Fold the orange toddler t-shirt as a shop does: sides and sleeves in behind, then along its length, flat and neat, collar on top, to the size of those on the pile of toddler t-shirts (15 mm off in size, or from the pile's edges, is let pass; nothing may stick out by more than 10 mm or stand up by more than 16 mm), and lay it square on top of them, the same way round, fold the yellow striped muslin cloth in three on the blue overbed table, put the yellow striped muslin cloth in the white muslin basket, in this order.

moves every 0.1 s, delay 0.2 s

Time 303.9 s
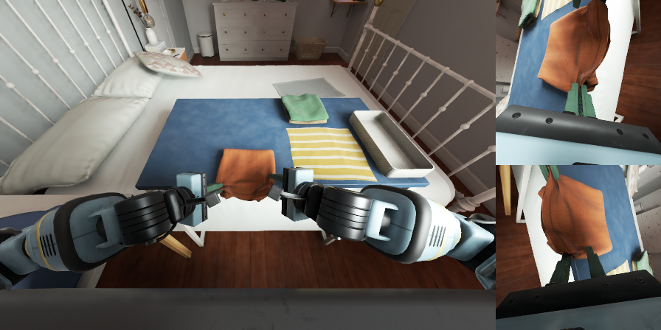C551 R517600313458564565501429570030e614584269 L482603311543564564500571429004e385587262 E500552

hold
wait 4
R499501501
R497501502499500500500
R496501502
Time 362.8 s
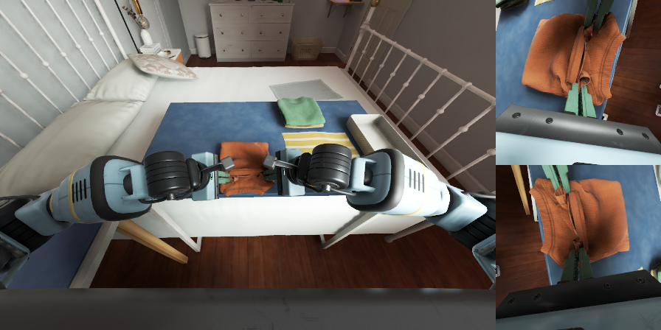C551 R514605323455577545495448585005e612576276 L486605321539577550505552415004e392579275 E500552

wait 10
R500501499 L500501500499501500500
R500501498500502500500 L500501500499502500500
R500501497500503500500 L500501501500503500500
R499501497499503499500 L500501501500503500500
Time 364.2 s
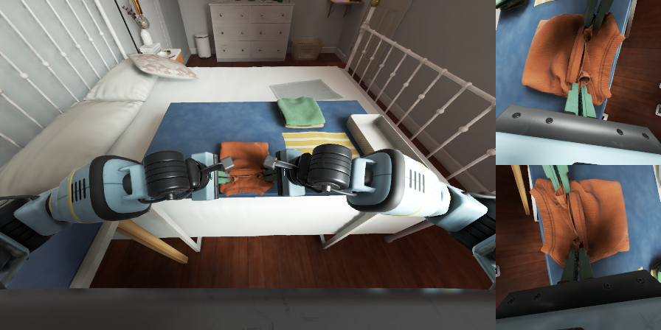C551 R514605322455577545496448585005e612576276 L486605320540578549504552415004e391578275 E500552

R499501497 L500501500500502500500
R500501498500502500500 L500501500500502500500
hold
hold
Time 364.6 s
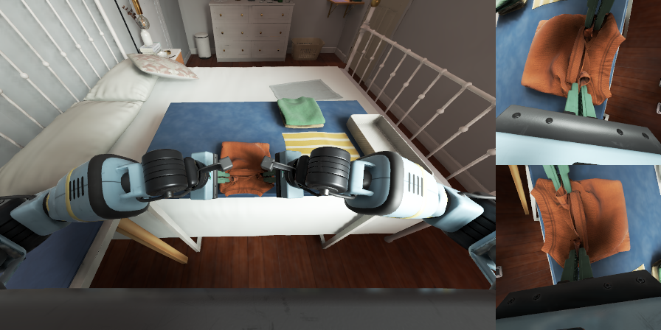C551 R514605321457578546498448586005e611577277 L486605321541577548501552415004e390578274 E500552

hold
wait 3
B495500500
B485500500
B476500500
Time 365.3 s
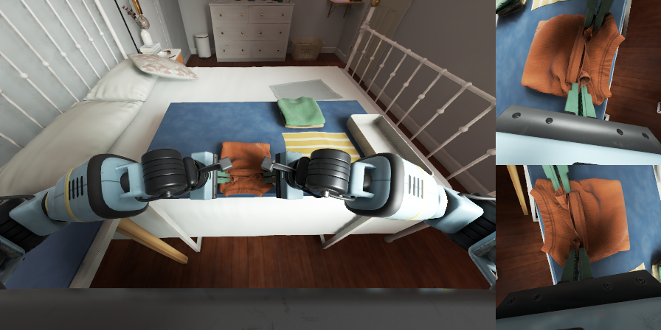C551 R514605321457577547499448585005e611577276 L486605320542578547501552415004e390578273 E500552

B477500500
B487500500
hold
hold
